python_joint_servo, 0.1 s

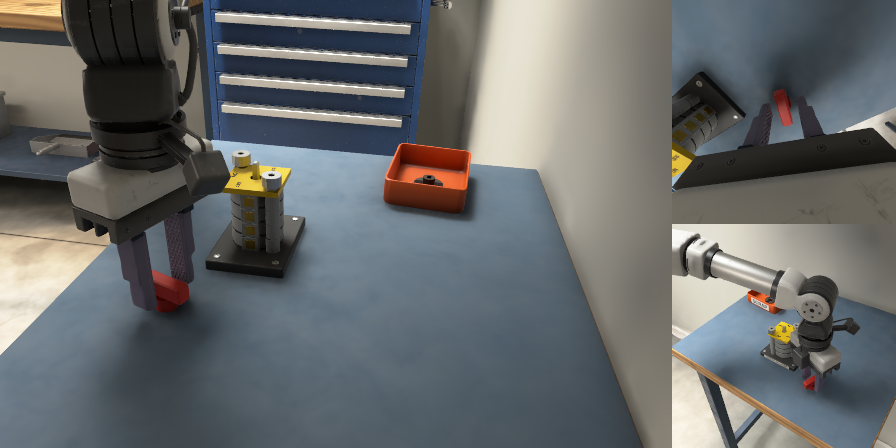R joints -6 96 101 105 87 78 -54, 589 -353 27, 0 0 -100, -70 -72 0, 36. Torso joints 610. Camera 627 -784 322, 23 84 -49, 97 -25 3
arm.servo_j([-0.101, 1.684, 1.757, 1.824, 1.512, 1.359, -0.937])
arm.gripper.move(0.036)
torso.move(0.610)

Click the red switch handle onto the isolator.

arm.gripper.move(0.000)
